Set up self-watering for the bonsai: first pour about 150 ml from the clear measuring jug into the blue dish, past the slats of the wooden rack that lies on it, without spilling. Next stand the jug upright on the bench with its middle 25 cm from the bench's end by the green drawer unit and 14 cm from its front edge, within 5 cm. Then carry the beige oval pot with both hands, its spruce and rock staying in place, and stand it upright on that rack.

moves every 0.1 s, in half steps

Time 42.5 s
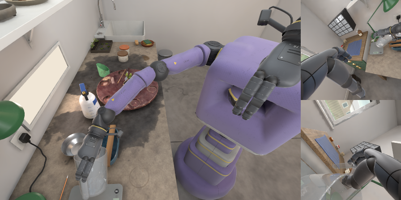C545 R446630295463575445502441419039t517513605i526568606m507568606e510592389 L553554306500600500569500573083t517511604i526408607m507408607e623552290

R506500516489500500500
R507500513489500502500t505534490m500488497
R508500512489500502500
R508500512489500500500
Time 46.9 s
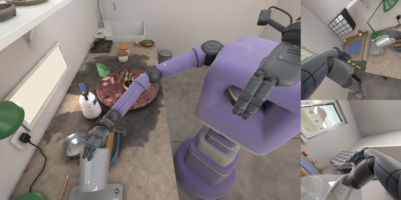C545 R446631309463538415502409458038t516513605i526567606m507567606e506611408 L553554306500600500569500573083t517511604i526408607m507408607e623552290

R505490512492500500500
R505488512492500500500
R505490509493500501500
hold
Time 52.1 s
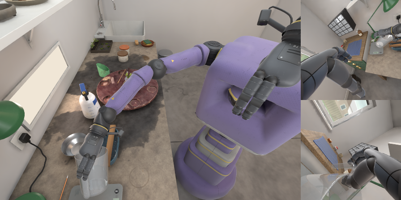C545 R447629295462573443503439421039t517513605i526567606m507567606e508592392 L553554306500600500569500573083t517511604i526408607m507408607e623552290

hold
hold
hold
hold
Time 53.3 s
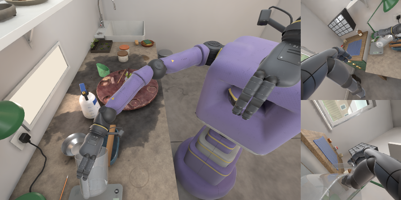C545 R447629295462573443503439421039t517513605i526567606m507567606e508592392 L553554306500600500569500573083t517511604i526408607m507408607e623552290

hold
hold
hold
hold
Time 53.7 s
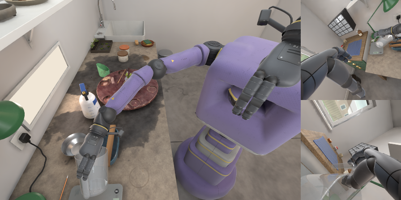C545 R447629295462573443503439421039t517513605i526567606m507567606e508592392 L553554306500600500569500573083t517511604i526408607m507408607e623552290

hold
hold
hold
hold
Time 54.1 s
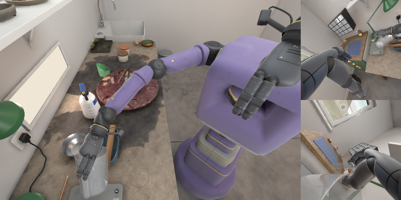C545 R447629295462573443503439421039t517513605i526567606m507567606e508592392 L553554306500600500569500573083t517511604i526408607m507408607e623552290

hold
hold
hold
hold
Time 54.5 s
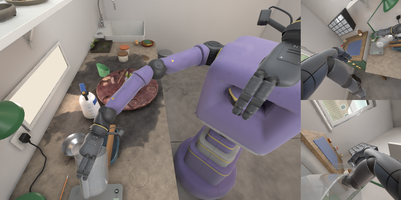C545 R447629295462573443503439421039t517513605i526567606m507567606e508592392 L553554306500600500569500573083t517511604i526408607m507408607e623552290

hold
hold
hold
hold
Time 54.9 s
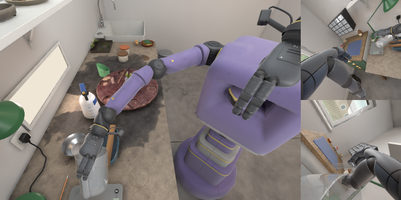C545 R447629295462573443503439421039t517513605i526567606m507567606e508592392 L553554306500600500569500573083t517511604i526408607m507408607e623552290

hold
hold
hold
hold
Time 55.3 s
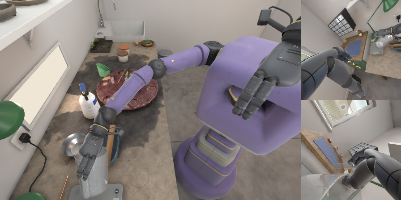C545 R447629295462573443503439421039t517513605i526567606m507567606e508592392 L553554306500600500569500573083t517511604i526408607m507408607e623552290

hold
hold
hold
hold
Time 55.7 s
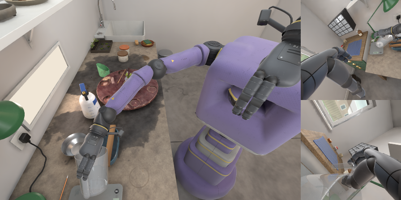C545 R447629295462573443503439421039t517513605i526567606m507567606e508592392 L553554306500600500569500573083t517511604i526408607m507408607e623552290

hold
hold
hold
hold
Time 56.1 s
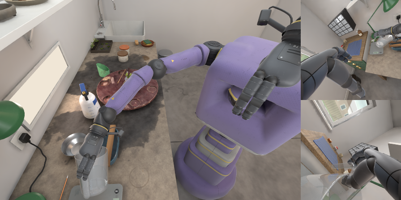C545 R447629295462573443503439421039t517513605i526567606m507567606e508592392 L553554306500600500569500573083t517511604i526408607m507408607e623552290

hold
hold
hold
hold
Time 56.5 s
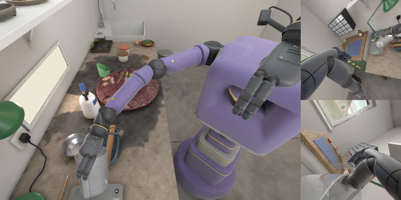C545 R447629295462573443503439421039t517513605i526567606m507567606e508592392 L553554306500600500569500573083t517511604i526408607m507408607e623552290

hold
hold
hold
hold
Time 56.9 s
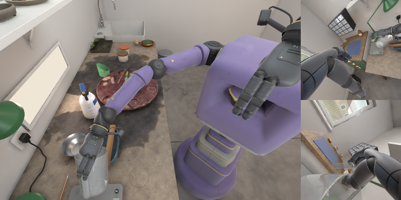C545 R447629295462573443503439421039t517513605i526567606m507567606e508592392 L553554306500600500569500573083t517511604i526408607m507408607e623552290

hold
hold
hold
hold
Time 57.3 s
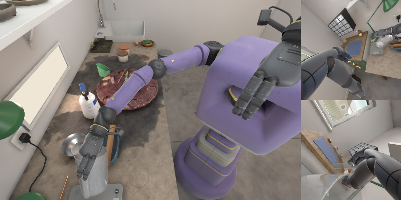C545 R447629295462573443503439421039t517513605i526567606m507567606e508592392 L553554306500600500569500573083t517511604i526408607m507408607e623552290

hold
hold
hold
hold
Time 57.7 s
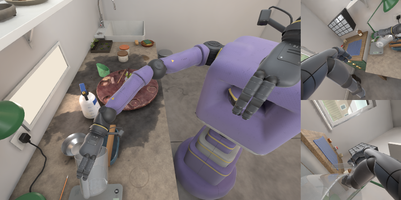C545 R447629295462573443503439421039t517513605i526567606m507567606e508592392 L553554306500600500569500573083t517511604i526408607m507408607e623552290

hold
hold
hold
hold
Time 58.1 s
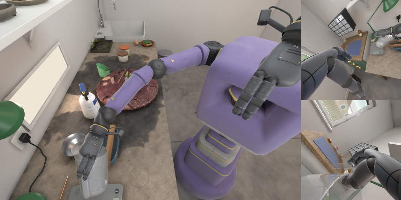C545 R447629295462573443503439421039t517513605i526567606m507567606e508592392 L553554306500600500569500573083t517511604i526408607m507408607e623552290

hold
hold
hold
hold
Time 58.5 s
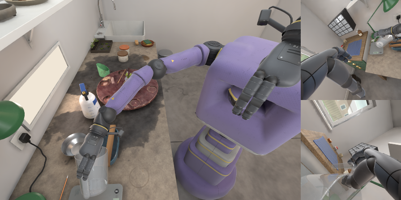C545 R447629295462573443503439421039t517513605i526567606m507567606e508592392 L553554306500600500569500573083t517511604i526408607m507408607e623552290

hold
hold
hold
hold
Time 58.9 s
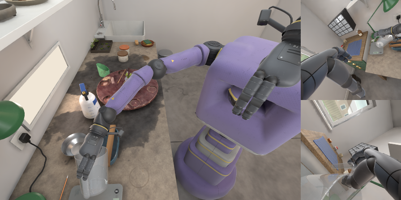C545 R447629295462573443503439421039t517513605i526567606m507567606e508592392 L553554306500600500569500573083t517511604i526408607m507408607e623552290

hold
hold
hold
hold
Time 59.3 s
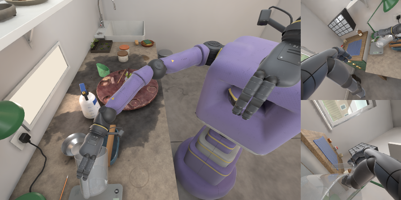C545 R447629295462573443503439421039t517513605i526567606m507567606e508592392 L553554306500600500569500573083t517511604i526408607m507408607e623552290

hold
hold
hold
hold
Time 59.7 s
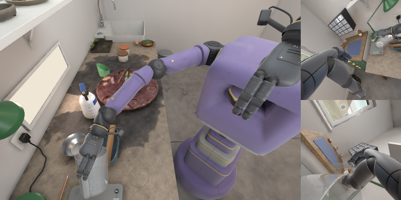C545 R447629295462573443503439421039t517513605i526567606m507567606e508592392 L553554306500600500569500573083t517511604i526408607m507408607e623552290

hold
hold
hold
hold
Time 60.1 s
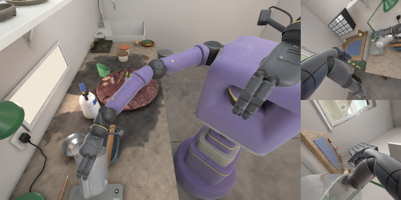C545 R447629295462573443503439421039t517513605i526567606m507567606e508592392 L553554306500600500569500573083t517511604i526408607m507408607e623552290

hold
hold
hold
hold
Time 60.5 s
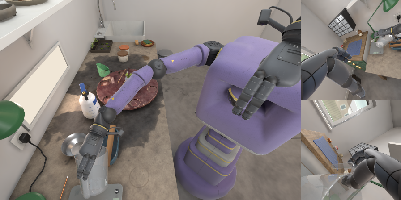C545 R447629295462573443503439421039t517513605i526567606m507567606e508592392 L553554306500600500569500573083t517511604i526408607m507408607e623552290

hold
hold
hold
hold
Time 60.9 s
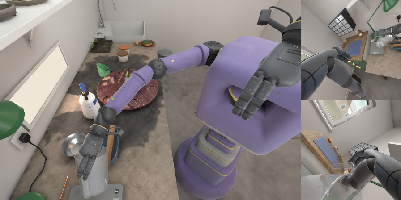C545 R447629295462573443503439421039t517513605i526567606m507567606e508592392 L553554306500600500569500573083t517511604i526408607m507408607e623552290

hold
hold
hold
hold
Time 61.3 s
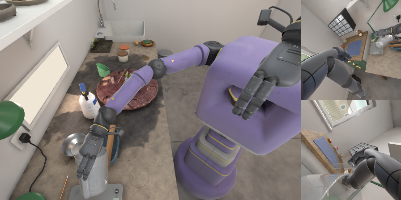C545 R447629295462573443503439421038t517513605i526567606m507567606e508592392 L553554306500600500569500573083t517511604i526408607m507408607e623552290

hold
hold
hold
hold
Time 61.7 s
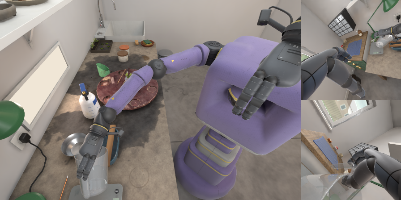C545 R447629295462573443503439421039t517513605i526567606m507567606e508592392 L553554306500600500569500573083t517511604i526408607m507408607e623552290

hold
hold
hold
hold
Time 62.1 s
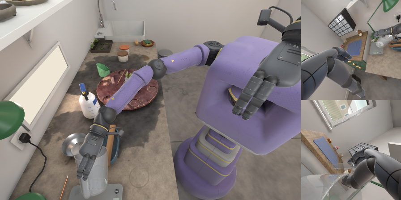C545 R447629295462573443503439421039t517513605i526567606m507567606e508592392 L553554306500600500569500573083t517511604i526408607m507408607e623552290

hold
hold
hold
hold
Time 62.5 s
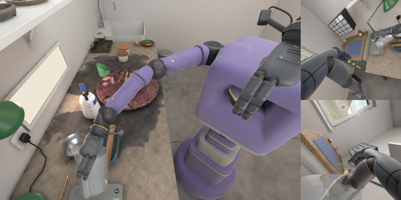C545 R447629295462573443503439421039t517513605i526567606m507567606e508592392 L553554306500600500569500573083t517511604i526408607m507408607e623552290

hold
hold
hold
hold
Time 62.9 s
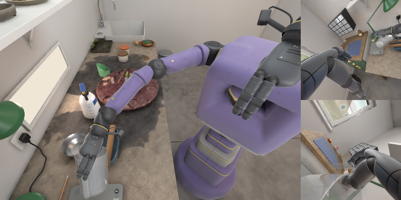C545 R447629295462573443503439421038t517513605i526567606m507567606e508592392 L553554306500600500569500573083t517511604i526408607m507408607e623552290

hold
hold
hold
hold
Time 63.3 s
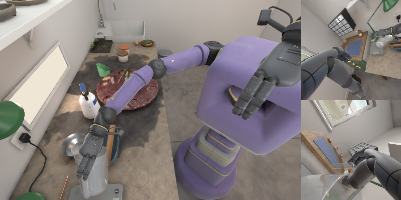C545 R447629295462573443503439421039t517513605i526567606m507567606e508592392 L553554306500600500569500573083t517511604i526408607m507408607e623552290

hold
hold
hold
hold
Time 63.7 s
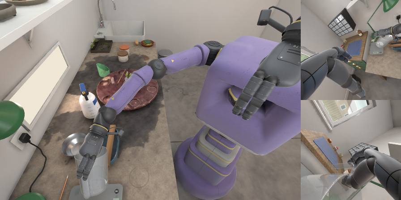C545 R447629295462573443503439421039t517513605i526567606m507567606e508592392 L553554306500600500569500573083t517511604i526408607m507408607e623552290

hold
hold
hold
hold
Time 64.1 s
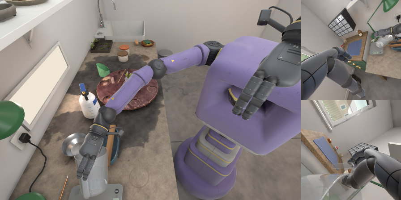C545 R447629295462573443503439421039t517513605i526567606m507567606e508592392 L553554306500600500569500573083t517511604i526408607m507408607e623552290

hold
hold
hold
hold
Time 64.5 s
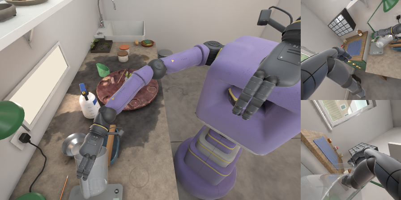C545 R447629295462573443503439421039t517513605i526567606m507567606e508592392 L553554306500600500569500573083t517511604i526408607m507408607e623552290

hold
hold
hold
hold
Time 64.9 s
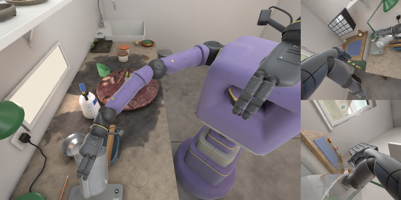C545 R447629295462573443503439421038t517513605i526567606m507567606e508592392 L553554306500600500569500573083t517511604i526408607m507408607e623552290

hold
hold
hold
hold
